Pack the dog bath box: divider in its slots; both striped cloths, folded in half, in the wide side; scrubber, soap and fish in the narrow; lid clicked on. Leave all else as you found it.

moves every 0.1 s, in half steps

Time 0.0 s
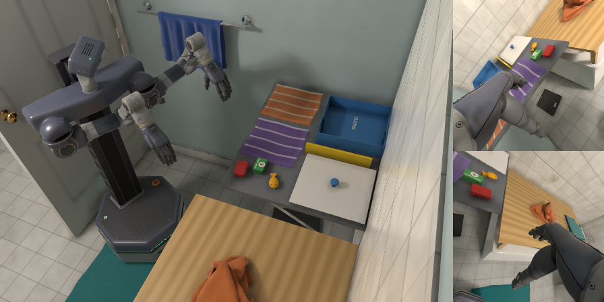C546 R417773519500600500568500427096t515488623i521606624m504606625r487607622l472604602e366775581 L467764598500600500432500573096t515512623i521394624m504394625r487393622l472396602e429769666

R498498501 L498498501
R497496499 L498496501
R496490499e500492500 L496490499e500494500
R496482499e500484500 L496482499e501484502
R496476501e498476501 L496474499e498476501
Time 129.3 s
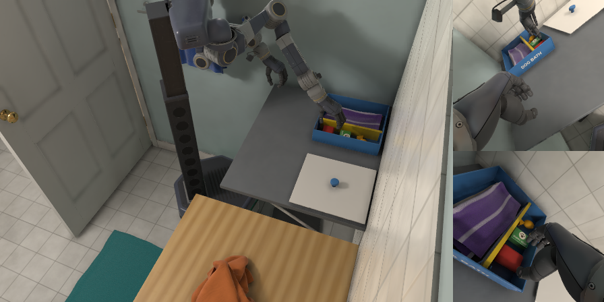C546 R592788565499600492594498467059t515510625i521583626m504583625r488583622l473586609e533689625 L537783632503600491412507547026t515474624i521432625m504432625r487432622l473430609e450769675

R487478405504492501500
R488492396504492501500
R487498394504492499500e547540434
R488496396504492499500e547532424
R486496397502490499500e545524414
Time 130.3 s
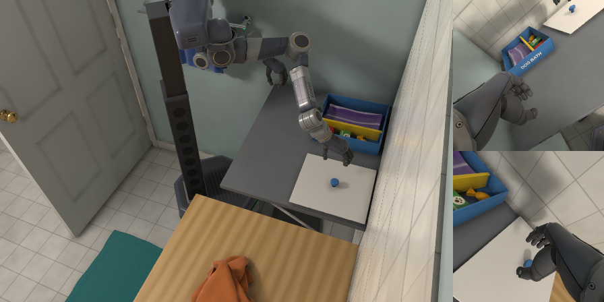C546 R587786509500600498599500483059t515510625i521583626m504583625r488583622l473586609e553702582 L538783632503600491412507547026t515474624i521432625m504432625r487432622l473430609e449768676

R487518411502492499500e501524402
R489536429502494499500e493534415
R494540460e491532446
R497532486
R498516501
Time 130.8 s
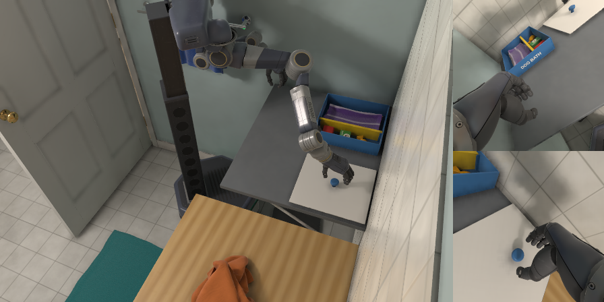C546 R585795496500600500599500486059t515510625i521583626m504583625r488583622l473586609e552709564 L538783632503600491412507548026t515474624i521432625m504432625r487432622l473430609e450769675

R497504503
hold
hold
R498514501t500504500i500496500m500496500r500496500l500495500
R498530501502500499500t500505500m500495500r500495500
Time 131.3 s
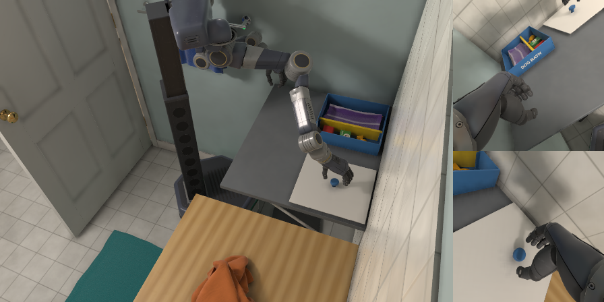C546 R585797496500600500599500486055t515512625i521581626m504581625r488581622l473582609e552710564 L537783632503600491412507547026t515474624i521432625m504432625r487432622l473430609e450769675

R497536503t500505500i500496500m500495500r500495500l500495500
R499530503t500504500i500495500m500496500r500496500l500497500
R496518501t500501500i500499500m501500500
R496504501t500505499i500497499m500499500
Rt500502500i500499500m500499500
Rt500504500i500496500
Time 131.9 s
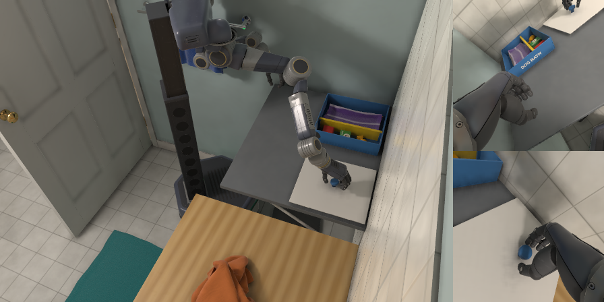C546 R585803496500600501599500486043t515518624i521576625m504577625r488576622l473579609e550715562 L538783632503600491412507547026t515474624i521432625m504432625r487432622l473430609e450769675

Rt500499500i501500500m500501500
Rt500499500i500501500m500499500
Rm500499500
R499496503
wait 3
R496500501t500505500i500495500m500496500r500495500l500495500
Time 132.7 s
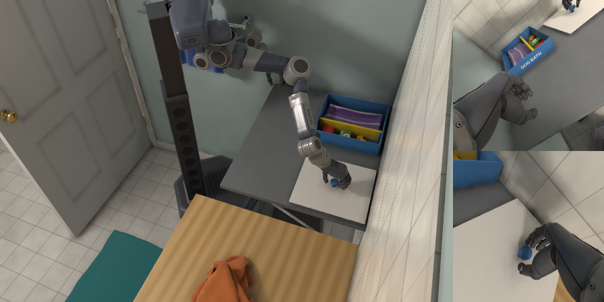C546 R586803496500600501599500486043t515518624i521576625m504576625r488576622l473579609e550715562 L538783632503600491412507547026t515474624i521432625m504432625r487432622l473430609e450769675

R496504501e500496494
Ri500495500m500495500r500495500l500495500e500496494
Rt500504500i500499500m500496500r500495500l500495500
Rt500504500m500496500r500495500l500495500
Rt500504500m500495500r500494500l500495500
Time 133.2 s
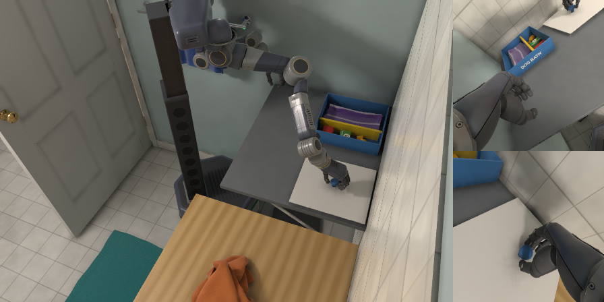C546 R585803496500600501599500486031t515524624i521572626m504569625r488568622l473570609e550714561 L538783632503600491412507547026t515474624i521432625m504432625r487432622l473430609e450768675

Rt500504500m500501500r500494500l500495500
Rt500504500m500501500r500494500l500495500
Rt500502499i500498499m500498499r500500499l500499500
Rt500507498i500494499m500495499r500502500
Rt501510497i500492498m500494498
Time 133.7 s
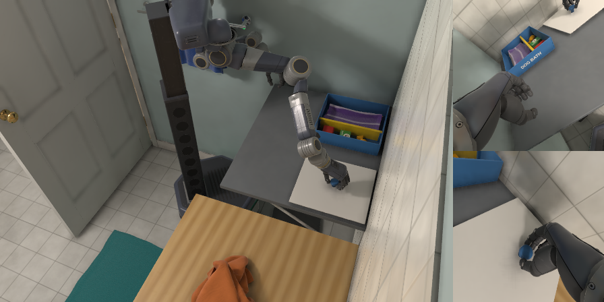C546 R585803496500600501599500486028t515527624i521572625m504569625r488563621l472566609e550714561 L537783632503600491412507547026t515474624i521432625m504432625r487432622l473430609e450768676

Ri500493499m500495499
Rt501511497
R498494501
R495480504
R491460505
R490438508498500501500t500510498
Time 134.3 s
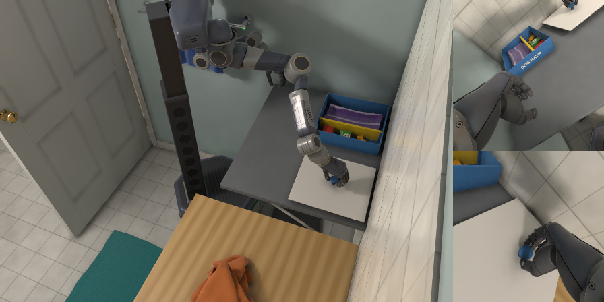C546 R585800497500600501599500486027t515528624i521571625m504568625r488564622l472566609e551712563 L538783632502600491412507547026t515474624i521432625m504432625r487432622l473430609e450768675

R490426512i499493499e513460523
R495426527t501512497i499492498e512454534
R506434547t501514496i499491498m501495498e509458550
R524452572t501515496e505464573
R536470589t501516495i500490498m500494498r500499500l500499500e498474584
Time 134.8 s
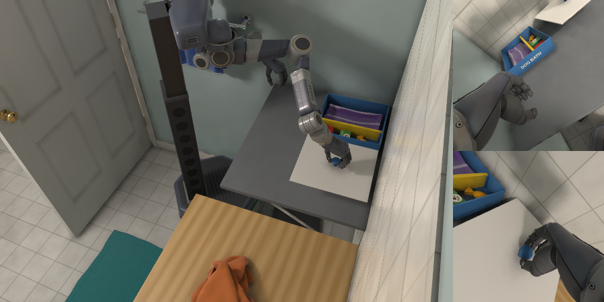C546 R587782509500600500599500486026t515528624i521570625m504568625r488564622l472566609e554701576 L537783632503600491412507547026t515474624i521432625m504432625r487432622l473430609e450768675

R542480598e493474586
R540482600e486474586
R540486600e482480579
R540492600e478484574
R540496598e474484571
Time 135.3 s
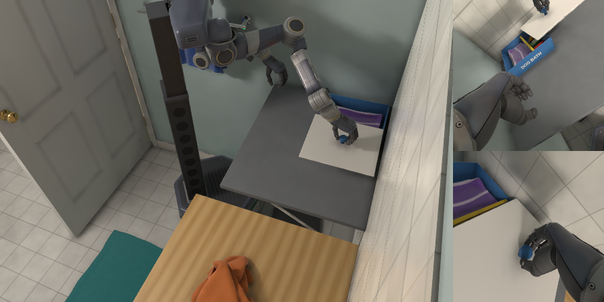C546 R599780536500600500599500486026t515529624i521571626m503568625r488563622l472565609e549695599 L537783632502600491412507547026t515474624i521432625m504432625r487432622l473430609e449768676

R540496600e472488565
R542496600e471490561
R540496600e471488551
R540500600e474488541
R542502600e478492533
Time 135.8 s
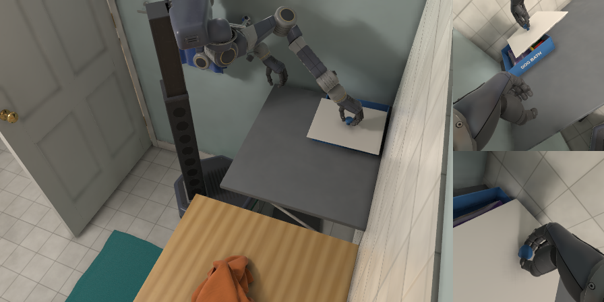C546 R611780564499600500599501486026t515529624i521571626m503568625r488563622l472565609e542692615 L537783632503600491412507548026t515474624i521432625m504432625r487432622l473430609e450768676

R542506593e480498528
R539508586e484504521
R527510565e491510512
R517506543e494506506
R507500519
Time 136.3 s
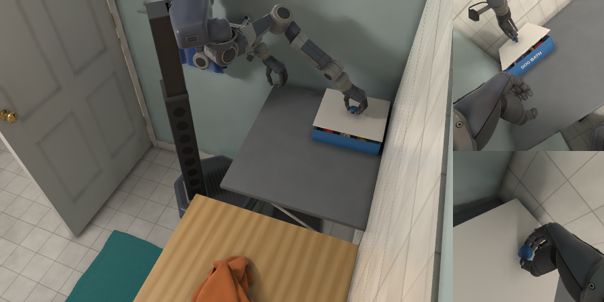C546 R619782582500600500599500486026t515529624i521571626m503568625r488563622l472565609e538692620 L538783632503600491412507547026t515474624i521432625m504432625r487432622l473430609e449768676

hold
hold
R497498499
hold
R499502498501500497500
R498510494500502494500
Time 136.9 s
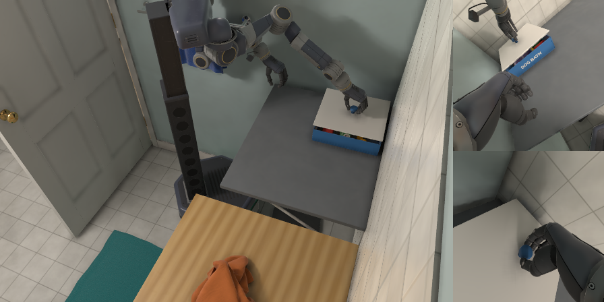C546 R619783582500600500599500486026t515529624i521571626m503568625r488563622l472565609e538693620 L537783632503600491412507547026t515474624i521432625m504432625r487432622l473430609e449768676

R495516491500504494500
R496518495501502496500
R497516497
R497514499
R496512499
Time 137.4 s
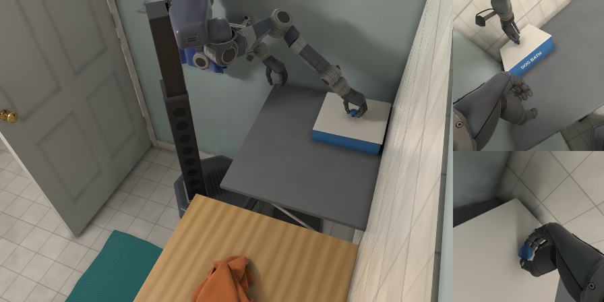C546 R620787581504600500599496485026t515528624i521571625m503567625r488563622l472565609e537697620 L537783632503600491412507547026t515474624i521432625m504432625r487432622l473430609e449768676

hold
hold
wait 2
R496508499
R494506500500500500500
R494504500
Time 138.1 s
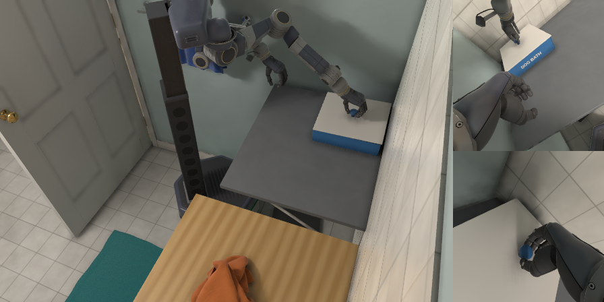C546 R619787581505600500599495484026t515528624i521571625m503567625r488563622l472565609e537697620 L537783632503600491412507547026t515474624i521432625m504432625r487432622l473430609e449768676

R494502500
R494500500
R494502500t502515496i499489497
R496504499
R497506499501500502500
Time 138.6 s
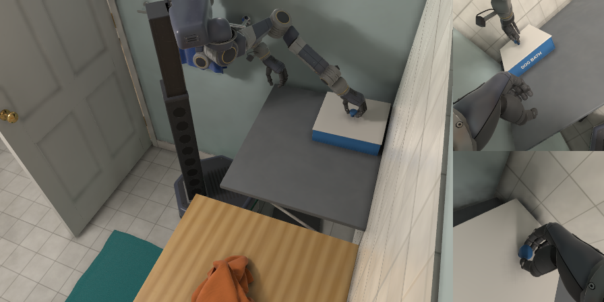C546 R619787581505600500599496485025t515529624i521571625m503567625r488563622l472565609e537697621 L537783632503600491412507547026t515474624i521432625m504432625r487432622l473430609e449768676

R499506496501500504500e510498488
Re507496491
hold
hold
hold
R497506499t502520494i499487497m501494498
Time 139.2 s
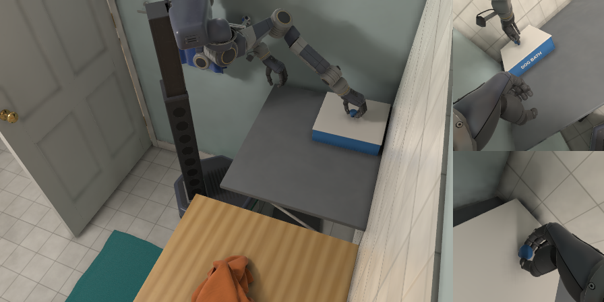C546 R619787581503600501599497485025t515528624i521570625m503567625r488563622l472565609e538696619 L537783632503600491412507547026t515474624i521432625m504432625r487432622l473430609e450768675

R497512499t504532487i499480494m501490497
R497516497t505538483i499477492m501488496
R497522499
R497528499i499476492
R497532499t505538482i499478493
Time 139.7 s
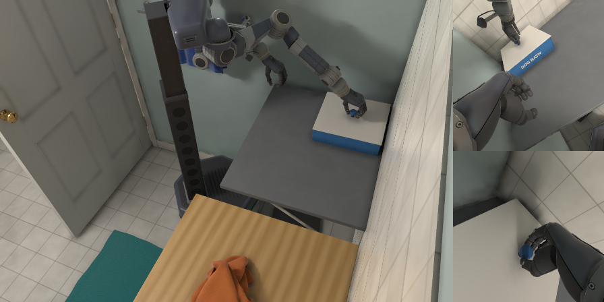C546 R619788581504600501599496485024t515530623i521570625m504567625r488563622l472565609e538698619 L537783632503600491412507548026t515474624i521432625m504432625r487432622l473430609e450768675

R497538499
R499540498
R499540498
hold
hold
R499528498t502520493i499488497m500494498
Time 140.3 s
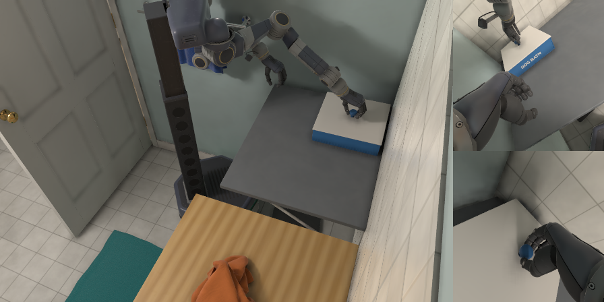C546 R619788581505600501599495484024t514530623i521571625m504567625r488563622l472565609e538699619 L536783633503600491412507547026t515474624i521432625m504432625r487432622l473430609e450768675

R499516498t500501500i500500501m500499500
R499512498t500498500i500501500m500501500r500502500l500502500
R499506496t500498500i500503500m500503500r500503500l500503500
R497482499t500498500i500504500m500504500r500505500l500505500
R491454499t500490500i500508500m500508500r500511500l500512500e495466508
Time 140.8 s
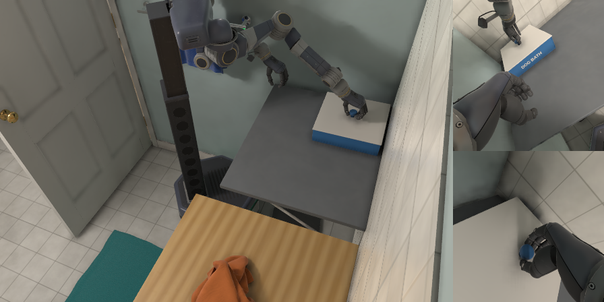C546 R620788580502600501599498485032t514525624i521574625m503570625r488566622l472568609e538698620 L538783632502600491412507547026t515474624i521432625m504432625r487432622l473430609e450769675

R476430498t501486500i500509500m501510500r500515500l501512500e490448514 Le498496501
R459422493t501489501i500505500r500511500l500510500e480444522
R440434486t501495501i500501500l500506500e475450524
R427452481i500499500m500501501
R437470484l500501500
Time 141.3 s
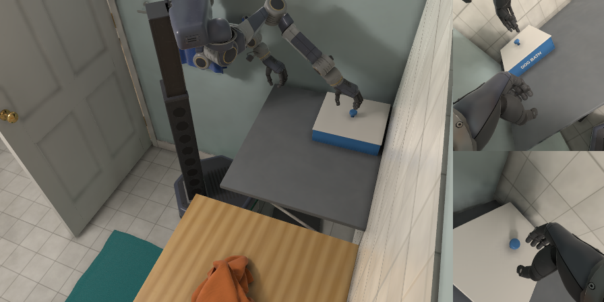C546 R608771578503600501599497485053t515513624i521581625m504580625r488581622l472583609e531684626 L537783632502600491412507548026t515474624i521432625m504432625r487432622l473430609e450768675

R458480490
R478492493
R492498496
hold
hold
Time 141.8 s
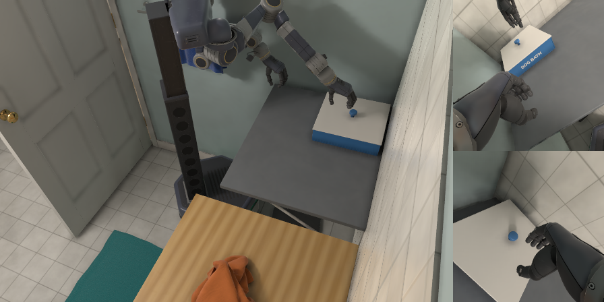C546 R602769576503600501599497485053t515513625i521581625m504580626r488581622l473583609e529683628 L538783632503600491412507547026t515474624i521432625m504432625r487432622l473430609e450768675

hold
hold
hold
R497500499
hold
